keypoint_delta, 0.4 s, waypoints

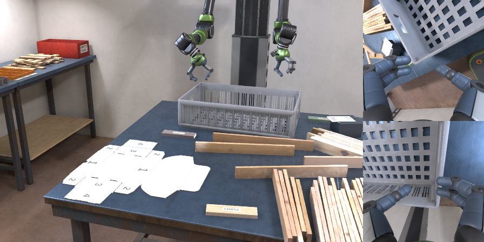R 105 527 2110, 13 99 -4, -95 14 29, 45, tips 0 -31 130, 12 31 130, -12 31 130. L 564 489 2071, 11 87 -48, -45 47 75, 45, tips 0 31 130, 12 -31 131, -12 -31 131. Base. Camera 717, 0 34 94, 100 1 0

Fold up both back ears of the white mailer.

R498500501504500498496502501t500500500i500499500m500499500 L498499501498503503502498496t500500500i500500500m500500500 B500455522
